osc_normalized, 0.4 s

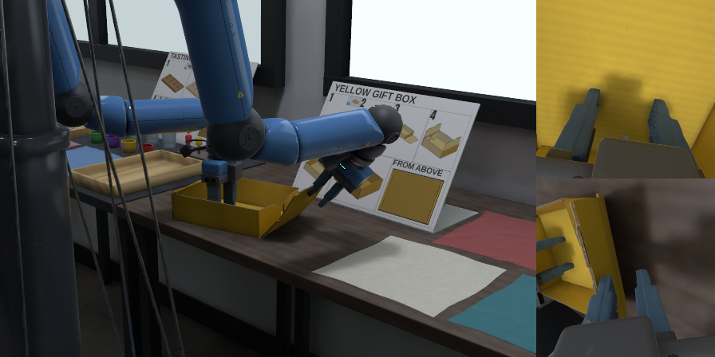R 441 -224 89, 3 63 -77, 9 -77 -63, 22. L 412 19 15, 0 0 -100, -99 -11 0, 50. Base. Camera -770 -973 553, 77 56 -29, 59 -81 1

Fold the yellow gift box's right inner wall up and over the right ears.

[-0.008, 0.038, 0.026, -0.014, -0.009, 0.001, 0.28, 0.000, 0.000, 0.000, 0.000, 0.000, 0.000, -0.07, 0.000, 0.000, 0.000]
